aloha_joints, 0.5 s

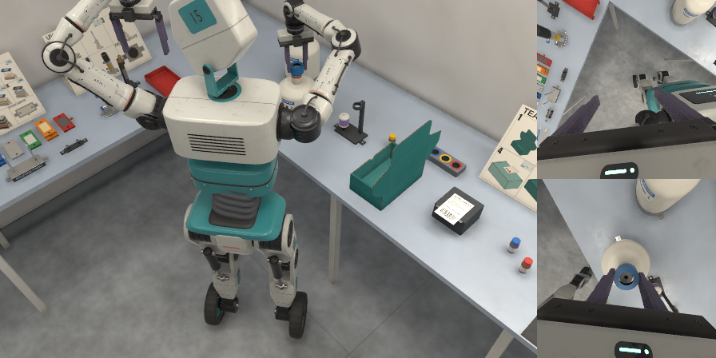R joints 107 20 -104 68 -72 89 -155, 558 -129 261, 0 0 -100, 36 -93 0, 53. L joints 16 136 33 102 -27 115 -144, 222 299 547, 0 0 -100, 0 -100 0, 128. Torso joints 391. Base. Camera -1013 -419 1413, 64 19 -75, 19 -98 -8
[0.273, 2.376, 0.578, 1.788, -0.472, 2.011, -2.509, 1.00, 1.873, 0.355, -1.813, 1.193, -1.261, 1.553, -2.708, 0.41, 0.391, 0.000, 0.000, 0.000]

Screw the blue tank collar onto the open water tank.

[0.273, 2.376, 0.578, 1.788, -0.472, 2.011, -2.509, 1.00, 1.843, 0.361, -1.821, 1.214, -1.281, 1.520, -2.695, 0.34, 0.391, 0.000, 0.000, 0.000]
